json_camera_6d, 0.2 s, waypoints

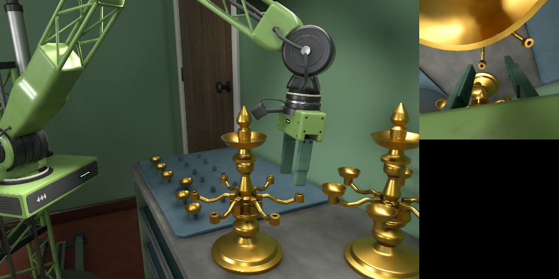R 165 75 647, -7 97 24, -14 -24 96, 58. Base. Camera 1170, -5 -97 -25
{"arm": {"position": [0.165, 0.075, 0.647], "rotation": [-0.987, -0.035, -0.158, -0.144, -0.245, 0.959], "gripper": 0.058}, "base": [0.000, 0.000, 0.000]}

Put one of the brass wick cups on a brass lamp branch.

{"arm": {"position": [0.081, 0.026, 0.745], "rotation": [-0.662, 0.247, -0.707, -0.747, -0.142, 0.650], "gripper": 0.058}, "base": [0.000, 0.000, 0.000]}
